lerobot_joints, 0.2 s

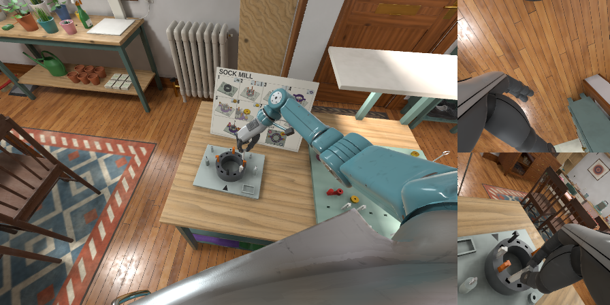R joints 39 24 -24 52 74 -81 -90, 493 -245 907, 1 6 -100, 7 100 6, 0, tips 16 37 124, 16 60 125, 7 45 62. L joints -45 15 -1 66 2 -56 -1, -258 381 718, -95 20 -25, -27 -9 96, 96, tips 15 12 123, 21 -106 124, 4 -106 125. Torso joints 457. Base. Head -21 54. Camera 96 -26 1505, 55 -21 -81, -36 -93 0
{"right_j1.pos": 39.5, "right_j2.pos": 24.3, "right_j3.pos": -23.6, "right_j4.pos": 52.0, "right_j5.pos": 73.7, "right_j6.pos": -80.8, "right_j7.pos": -89.7, "right_grip.pos": 0, "right_thumb_x.pos": 15.5, "right_thumb_y.pos": 37.2, "right_thumb_z.pos": 124.3, "right_index_x.pos": 15.7, "right_index_y.pos": 59.5, "right_index_z.pos": 125.1, "right_middle_x.pos": 6.9, "right_middle_y.pos": 44.9, "right_middle_z.pos": 62.3, "left_j1.pos": -45.3, "left_j2.pos": 14.6, "left_j3.pos": -1.1, "left_j4.pos": 65.9, "left_j5.pos": 2.0, "left_j6.pos": -56.2, "left_j7.pos": -0.5, "left_grip.pos": 100, "left_thumb_x.pos": 15.2, "left_thumb_y.pos": 12.0, "left_thumb_z.pos": 123.1, "left_index_x.pos": 21.2, "left_index_y.pos": -105.7, "left_index_z.pos": 124.2, "left_middle_x.pos": 4.1, "left_middle_y.pos": -106.2, "left_middle_z.pos": 125.3, "t1.pos": 457.4, "forward.pos": 0.0, "left.pos": 0.0, "turn_left.pos": 0.0, "pan.pos": -20.9, "tilt.pos": 54.0}

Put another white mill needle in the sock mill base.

{"right_j1.pos": 39.6, "right_j2.pos": 24.1, "right_j3.pos": -23.6, "right_j4.pos": 50.8, "right_j5.pos": 73.7, "right_j6.pos": -80.5, "right_j7.pos": -90.6, "right_grip.pos": 0, "right_thumb_x.pos": 16.3, "right_thumb_y.pos": 49.7, "right_thumb_z.pos": 120.2, "right_index_x.pos": 17.7, "right_index_y.pos": 47.3, "right_index_z.pos": 121.0, "right_middle_x.pos": 6.9, "right_middle_y.pos": 44.9, "right_middle_z.pos": 62.2, "left_j1.pos": -45.3, "left_j2.pos": 14.6, "left_j3.pos": -1.1, "left_j4.pos": 65.9, "left_j5.pos": 2.0, "left_j6.pos": -56.2, "left_j7.pos": -0.5, "left_grip.pos": 100, "left_thumb_x.pos": 15.2, "left_thumb_y.pos": 12.0, "left_thumb_z.pos": 123.1, "left_index_x.pos": 21.2, "left_index_y.pos": -105.7, "left_index_z.pos": 124.2, "left_middle_x.pos": 4.1, "left_middle_y.pos": -106.2, "left_middle_z.pos": 125.3, "t1.pos": 457.4, "forward.pos": 0.0, "left.pos": 0.0, "turn_left.pos": 0.0, "pan.pos": -20.8, "tilt.pos": 54.0}
